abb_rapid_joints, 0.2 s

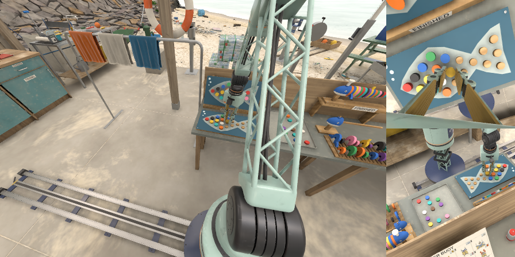R joints 37 44 113 1 24 34, 601 -424 59, 0 0 -100, -95 -32 0, 29. Torso joints 163. Base. Camera 51 173 772, 60 -32 -73, -46 -89 0
MoveAbsJ [36.7,43.7,112.6,0.6,23.8,34.1], vmax, fine, tool0;
g_MoveTo 29.0;
Set_torso [163.0];
Set_base [0.0,0.0,0.0];

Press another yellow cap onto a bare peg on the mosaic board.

MoveAbsJ [36.7,44.4,112.7,0.5,22.9,34.2], vmax, fine, tool0;
g_MoveTo 0.0;
Set_base [-0.1,0.0,0.0];
